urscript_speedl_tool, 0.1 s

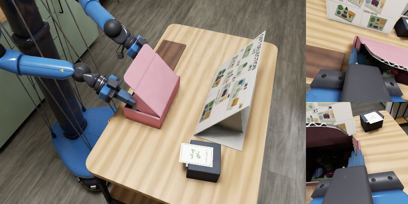R -96 750 621, 86 41 -31, -35 1 -94, 3. L -7 729 827, 77 58 -27, -32 -1 -95, 4. Base. Camera 880, -2 77 63, 100 2 0

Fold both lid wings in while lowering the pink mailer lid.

speedl(in_tool([-0.043, 0.004, -0.001, 0.02, 0.31, 0.01]), a=5) # right
rq_move(243) # right
speedl(in_tool([-0.065, -0.002, -0.006, -0.03, 0.53, 0.01]), a=5) # left
rq_move(240) # left
set_base([0.000, 0.000, 0.00])
